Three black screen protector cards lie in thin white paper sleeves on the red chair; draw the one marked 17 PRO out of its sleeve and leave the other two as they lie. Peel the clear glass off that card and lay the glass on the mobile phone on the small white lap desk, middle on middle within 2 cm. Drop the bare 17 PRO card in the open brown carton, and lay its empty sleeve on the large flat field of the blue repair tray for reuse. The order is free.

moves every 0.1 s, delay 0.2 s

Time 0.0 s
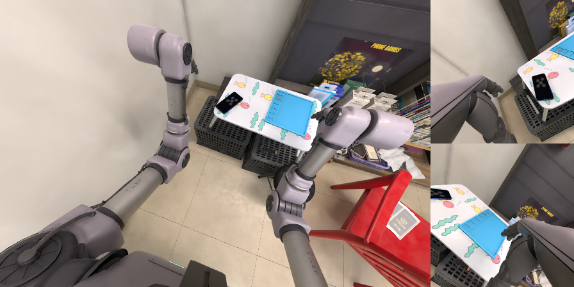C567 R592617315500600500532500595096t515488623i526605624m505606625r484606622l460602603e556629249 L474603359500600500468500405096t515512623i526395624m505394625r484394622l460398603e464619290 E519567

hold
E493498
E474493
E445485
E413476
E382467
E358460
E340455
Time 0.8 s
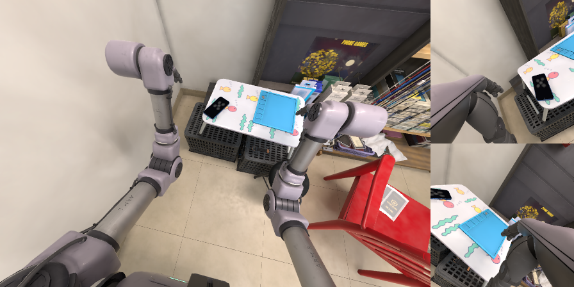C563 R572618332500600500509500600096t515488623i526605624m505606625r484606622l460602603e552630260 L447604349500600500491500400096t515512623i526395624m505394625r484394622l460398603e453620279 E506564

E331453
E331453
E338455
E356460
E380467
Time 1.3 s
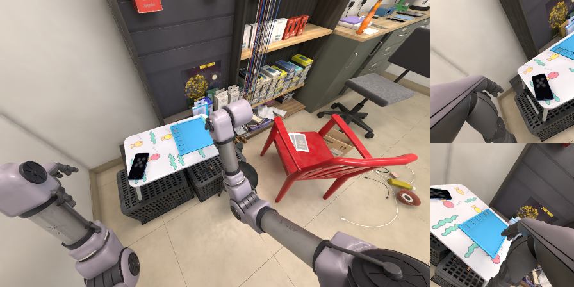C550 R478622351500600500433500574096t515488623i526605624m505606625r484606622l460602603e518634287 L382608269500600500567500426096t515512623i526395624m505394625r484394622l460398603e437624227 E458550

E411475
E445485
hold
hold
hold
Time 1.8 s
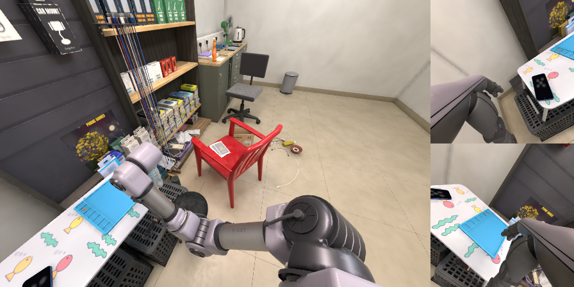C542 R421624321500600500405500530096t515488623i526605624m505606625r484606622l460602603e487637286 L379610202500600500595500470096t515512623i526395624m505394625r484394622l460398603e448627194 E428542

hold
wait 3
Rm500495500r500499500
Rm500471496r502482501l501495503
Rm500447477r504452489l507468506
Ri500499500m500449460r505439461l512441488
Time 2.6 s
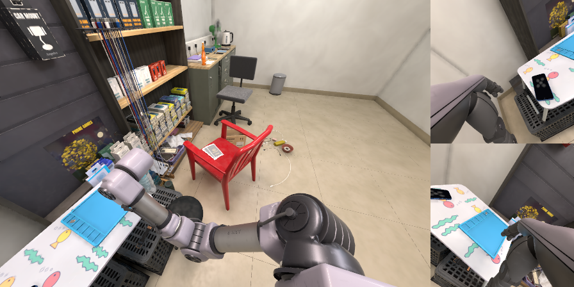C541 R419624319500600500404500528096t515488623i526605624m505602625r484605622l460602603e486637286 L380611199500600500596500472096t515512623i526395624m505394625r484394622l460398603e449627192 E426542

Rm500471456r503459450l511446461
Rr500485459l505473452
Ri500501500m500499490l500495470
Rm500499497l500500492
R499499500500501500500t500501500i500496501l500500498 L501502499
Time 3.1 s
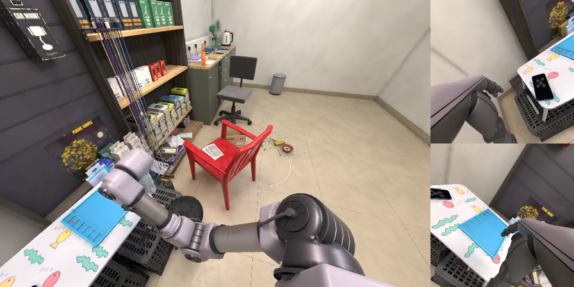C541 R419624319500600500404500528072t515488623i526605624m505544575r489540568l473537562e486637286 L380611199500600500596500472096t515512623i526395624m505394625r484394622l460398603e449627192 E426542

R496495502496506502500i500496501 L505517493499499500500
R491490503492512503500t500509502i499489502m500500499r500500499l500501498 L510536485498498499500
R489486504490515504500t500505501i500498500m500501500 L515547481498498498500
R489485504490516505500t500507502i500497501m500501500 L517548480498498499500
R489485505489517505500t500512502i499492501m500500498r500500498l500500498 L519546480497499499500
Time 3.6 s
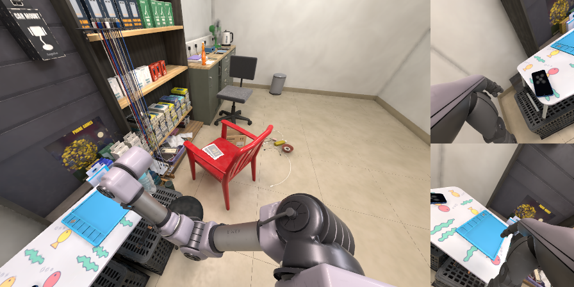C541 R416621320496600491409500541061t515494624i525596626m505544574r489540566l473538560e484634288 L383622195501600498597499474096t515512623i526395624m505394625r484394622l460398603e456636188 E426542

R488485506489517505500t500502500i500498500m500499500r500500501l500500501 L521545479497499499500
R489485506489516505500t500499500i500501500r500500501l500500501 L524543480497499499500
R489485506490516505500t500507500i500493500m500500499r500500499l500500499 L527543479496499499500
R490485506490516505500t500499499i500501499m500500501r500500501l500500499 L529540479496500498500
R490484507489516505500t500499499i500501499r500500501l500500501 L531539479496500498500
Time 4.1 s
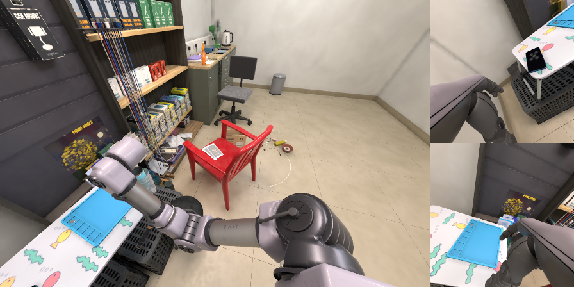C541 R411614322484596476423503563056t515498625i525595627m505543574r489540566l473538560e480629292 L393643185502600493597497476096t515512623i526395624m505394625r484394622l460398603e475651176 E426542

R490483508489516505500t500498499i500501499r500500501l500500501 L534536479496501499500
R490484508489516505500t500505500i500494500m500500499r500500499l500500499 L537535479496501499500
R491484509489517505500t500499500i500501500m500501500r500500499l500500499 L540532479496502499500
R491484508489517505500t500501500i500500499r500501500l500500501 L541529480496502498500
R492483508490516505500t500502499i500498499r500500501l500500501 L542525481496503498500
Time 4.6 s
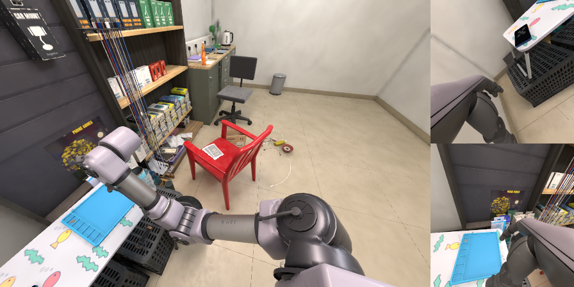C541 R404605326466587464445513583049t515503625i524590626m505543574r489540565l473538559e477624295 L413663173504599485596493475096t515512623i526395624m505394625r484394622l460398603e499659162 E426542

R491483509490515505500t500502500 L544522482496503498500
R492483510489515506500t500503500i500496501 L547519482497504498500
R493483510489516506500t500504500i500494500 L547516483497505498500
R494483510489516506500t500514500i499485500m500499497r500500497l500500498 L532510489
R493483510489516505500t500500499i500499500m500499500r500500499l500500499 L513504496
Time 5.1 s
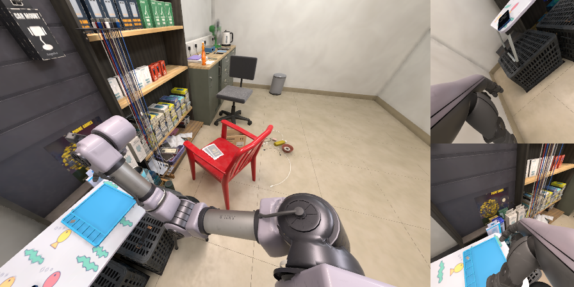C541 R400596330450577461466524591046t515505625i524587626m505544574r489540566l473538560e474618299 L433673164505598479595489470096t515512623i526395624m505394625r484394622l460398603e526657147 E426542

R492482512489516506500t500499500i500501500l500500501
R492481512489516506500t500501500i500502500r500500501l500500501
R495483511489515506500t500505500i499493499 L499500500500500499500
R497484511488515505500t501513499i499485498m500500497r500501498l500500498
R497483512488515506500t500501500i500499500m500501500r500500501l500500501
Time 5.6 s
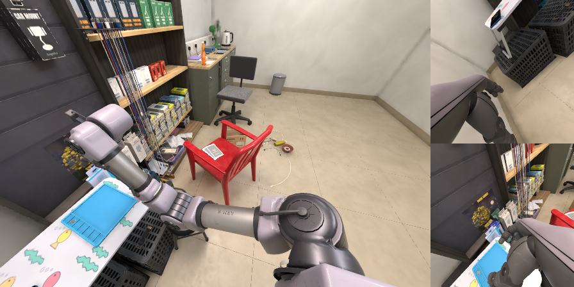C541 R396587335432563463488540591036t515511625i524581626m505543574r489540565l473538559e472612301 L439675163506597478594488468096t515512623i526395624m505394625r484394622l460398603e530656145 E426542

R496483512489515506500t499500500i500502501r500500501l500500501
R497483512489515506500t499500500l500500501
R498483512489516506500t500501500i500499500
R499483512489515506500t500503500i500498500
R499484512489515506500t500505500i499495499l500500499
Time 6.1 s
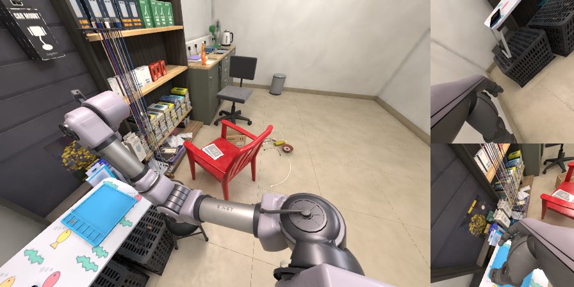C541 R393577342416547474508560580028t515517624i523575626m505544574r489540566l473538560e470606305 L439675163506597478594487468096t515512623i526395624m505394625r484394622l460398603e530656145 E426542

R499490508493509504500t500501500i500499500
R499496503497504502500t500503500i500497500
Rt500499500i500502500
R500500499500500500500i500501500l500500501
Rt500499500
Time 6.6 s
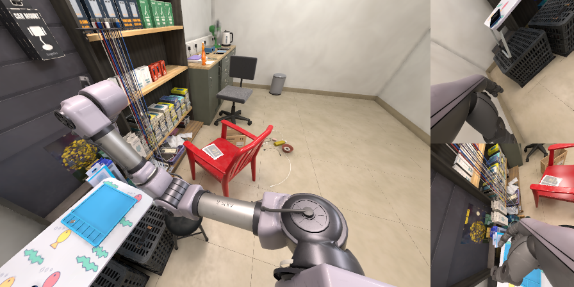C541 R393572346410539481515569571023t515520624i523572625m505544574r489540566l473538559e469602306 L439675163506597478594487468096t515512623i526395624m505394625r484394622l460398603e530656145 E426542

hold
B499499501
B496497503
B491493506
B485488510
B480483514
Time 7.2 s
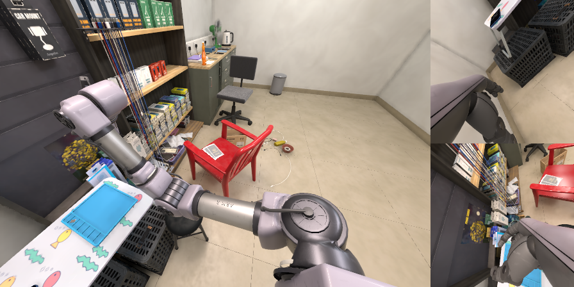C541 R392572346410539481515569571025t515519624i523573625m505544574r489540566l473538560e470602306 L439675162506597478594487468096t515512623i526395624m505394625r484394622l460398603e530656145 E426542

B475479518
B471475522
B466471525
B461467529
B457465531
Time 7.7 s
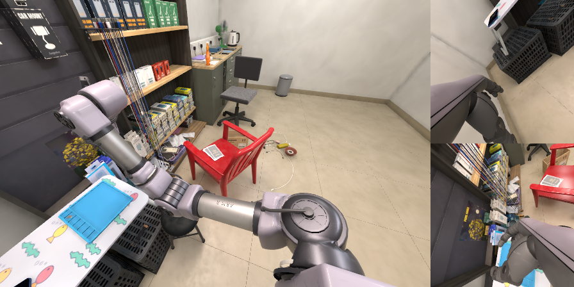C541 R392572346410540481515569571025t515519624i523573625m505544574r489540566l473538560e471602307 L439675162506597478594487468096t515512623i526395624m505394625r484394622l460398603e533656146 E426542

B455462533
B451458536
B449456538
B446454539
B444451541
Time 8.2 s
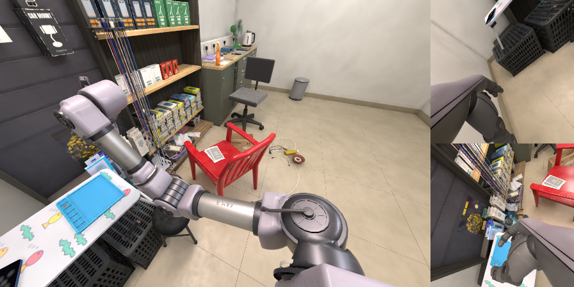C541 R392572346410540481515569571025t515519624i523573625m505544574r489540566l473538560e471602307 L439675162506597478594487468096t515512623i526395624m505394625r484394622l460398603e534656146 E426542

B442449543
B442449544
B441449544
B442450542
B441449543
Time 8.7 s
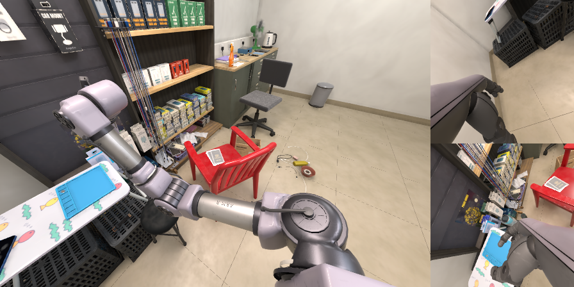C541 R393572346410540481516568571025t515519624i523573625m505544574r489540566l473538560e469602306 L439675163506597478594487468096t515512623i526395624m505394625r484394622l460398603e529655145 E426542

B443451542
B443451542
B446454540
B448454539
B451457537
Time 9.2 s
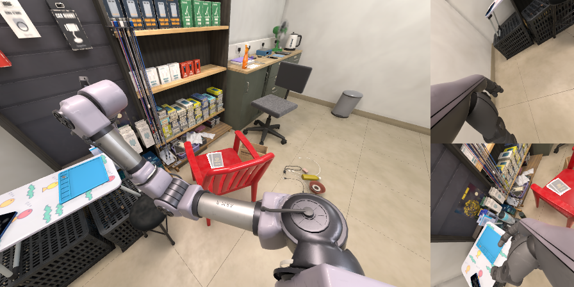C541 R393572346410540481516569571025t515519624i523573625m505544574r489540566l473538560e471602307 L439675162506597478594487468096t515512623i526395624m505394625r484394622l460398603e534655146 E426542

B454461534
B456463532
B461467528
B464470526
B469474522
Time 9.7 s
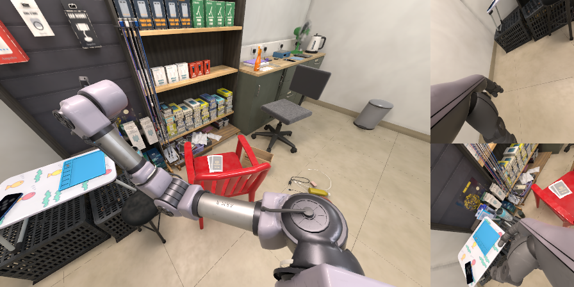C541 R393572346410540481515569571025t515519624i523573625m505544574r489540566l473538560e471602307 L439675162506597478594487468096t515512623i526395624m505394625r484394622l460398603e533656146 E426542

B474478519
B479482516
B484487512
B489491508
B494495504
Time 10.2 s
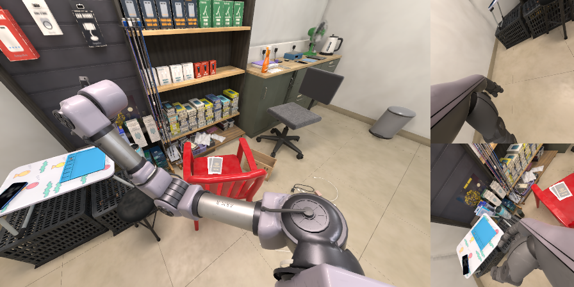C541 R393572346410540481515569571025t515519624i523573625m505544574r489540566l473538560e469602306 L439675163506597478594487468096t515512623i526395624m505394625r484394622l460398603e531656145 E426542

B497498502
B495497503
B489493507
B482489512
B477485515
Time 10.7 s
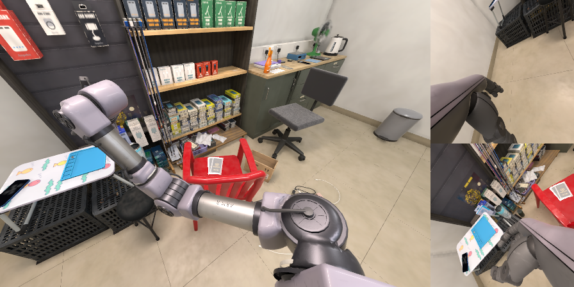C541 R392572346410539481515569571025t515519624i523573625m505544574r489540566l473538560e470602306 L438675162506597478594487468096t515512623i526395624m505394625r484394622l460398603e530656145 E426542

B472481519
B467478522
B462475526
B457471529
B453468532
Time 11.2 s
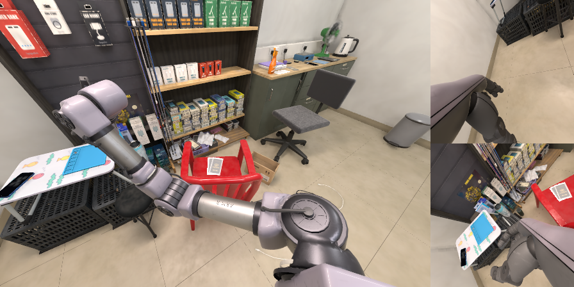C541 R392572346410539481515569571025t515519624i523573625m505544574r489540566l473538560e470602306 L439675163506597478594487468096t515512623i526395624m505394625r484394622l460398603e530656145 E426542

B449466534
B447464536
B444462538
B441459540
B440459541
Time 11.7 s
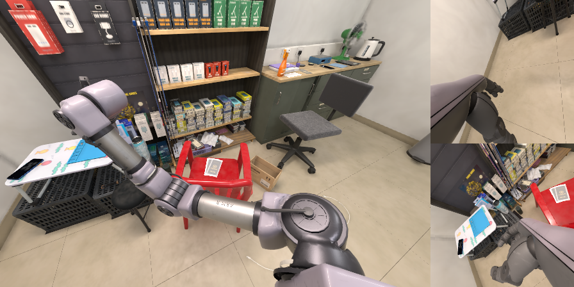C541 R393572346410540481515569571025t515519624i523573625m505544574r489540566l473538560e472602306 L439675162506597478594487468096t515512623i526395624m505394625r484394622l460398603e535656146 E426542

B437457543
L500500501 B436456544
B436456543
B435455544
B437456544
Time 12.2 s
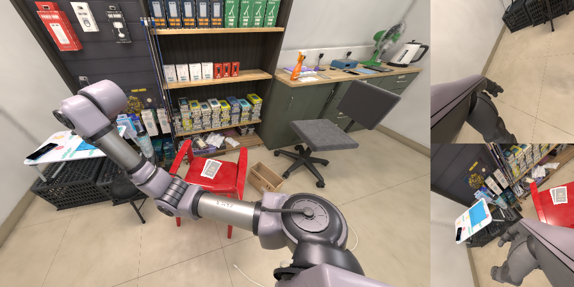C541 R393572346410540481516569571025t515519624i523573625m505544574r489540566l473538560e472602306 L439675162506597478594487468096t515512623i526395624m505394625r484394622l460398603e535656146 E426542

B439457542
B438457542
B440459540
B443461539
B446463538
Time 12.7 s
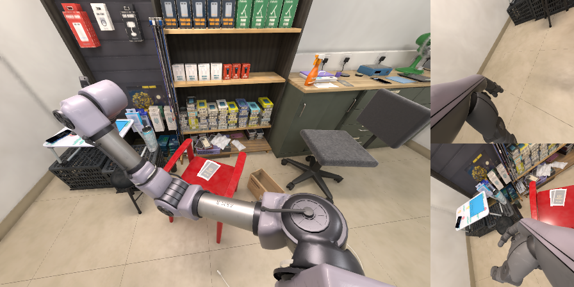C541 R393572346410540481515569571025t515519624i523573625m505544574r489540566l473538560e472602306 L439675163506597478594487468096t515512623i526395624m505394625r484394622l460398603e534656146 E426542

B450466535
B453468532
B456471529
B461474526
B465477523
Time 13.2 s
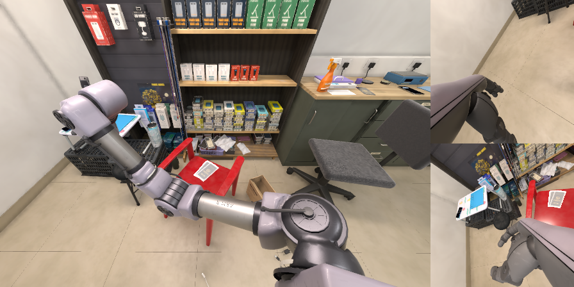C541 R393572346410540481515569571025t515519624i523573625m505544574r489540566l473538560e471602306 L439675163506597478594487468096t515512623i526395624m505394625r484394622l460398603e533656146 E426542

B472481519
B477485516
B482489512
B487492509
B493495505
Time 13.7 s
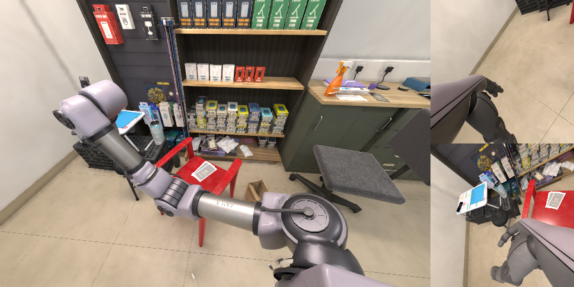C541 R393572346410540481515569571025t515519624i523573625m505544574r489540566l473538560e469602306 L439675163506597478594487468096t515512623i526395624m505394625r484394622l460398603e530656145 E426542

B497496502
B496491501
B492482503
B487471506
B482462508
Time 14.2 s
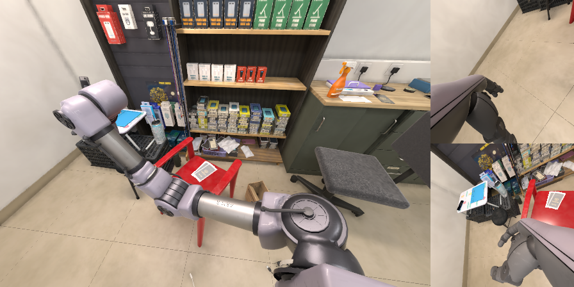C541 R392572346410539481515569571025t515519624i523573625m505544574r489540566l473538560e470602307 L438675162506597478594487468096t515512623i526395624m505394625r484394622l460398603e530656146 E426542

B478453510
B476447511
B474440512
B472437512
B471435513
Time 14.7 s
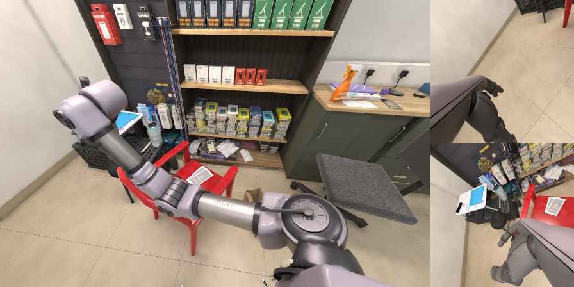C541 R393572346410540481515569571025t515519624i523573625m505544574r489540566l473538560e471602309 L439675162506597478594487468096t515512623i526395624m505394625r484394622l460398603e532656148 E426542

B471435513
B471435513
B473438513
B475442512
B477448511
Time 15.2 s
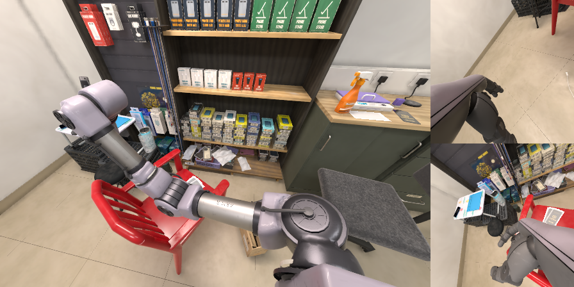C541 R393572346410540481515569571025t515519624i523573625m505544574r489540566l473538560e469602306 L439675163506597478594487468096t515512623i526395624m505394625r484394622l460398603e530656145 E426542

B480457509
B483464507
B488474505
B493483503
hold
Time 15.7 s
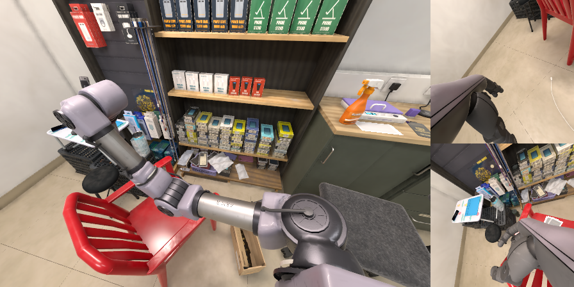C541 R393572346410540481515569571025t515519624i523573625m505544574r489540566l473538560e470602307 L439675163506597478594487468096t515512623i526395624m505394625r484394622l460398603e530656146 E426542

hold
hold
hold
hold
hold
